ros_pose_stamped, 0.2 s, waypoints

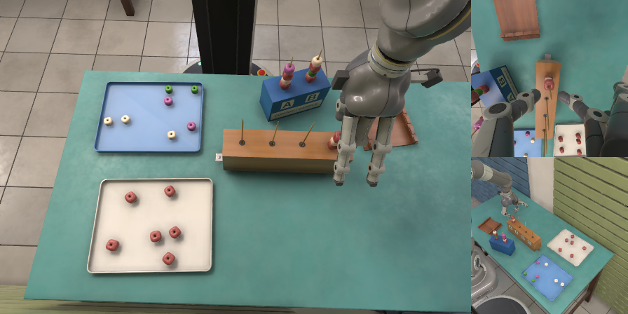R 489 359 1000, 5 1 -100, 99 16 5, 32, tips 0 -29 176, 30 118 162, 0 27 178, -30 116 164. Base. Camera 797 184 1512, -36 -5 -93, -17 98 1
pose: {position: {x: 0.4894, y: 0.3592, z: 1.0003}, orientation: {x: 0.646, y: 0.762, z: 0.023, w: 0.015}}
gripper: {position: 0.0322}
thumb: {thumb_x: 0.0000, thumb_y: -0.0288, thumb_z: 0.1758}
index: {index_x: 0.0303, index_y: 0.1181, index_z: 0.1624}
middle: {middle_x: 0.0000, middle_y: 0.0267, middle_z: 0.1780}
ring: {ring_x: -0.0303, ring_y: 0.1164, ring_z: 0.1635}
base: {forward: 0.0000, left: 0.0000, turn_left: 0.000}

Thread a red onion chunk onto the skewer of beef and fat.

pose: {position: {x: 0.4847, y: 0.3279, z: 1.0403}, orientation: {x: 0.647, y: 0.762, z: 0.018, w: 0.017}}
gripper: {position: 0.0338}
thumb: {thumb_x: 0.0000, thumb_y: -0.0291, thumb_z: 0.1757}
index: {index_x: 0.0303, index_y: 0.1233, index_z: 0.1575}
middle: {middle_x: 0.0000, middle_y: 0.0270, middle_z: 0.1780}
ring: {ring_x: -0.0303, ring_y: 0.1231, ring_z: 0.1582}
base: {forward: 0.0010, left: 0.0000, turn_left: 0.000}
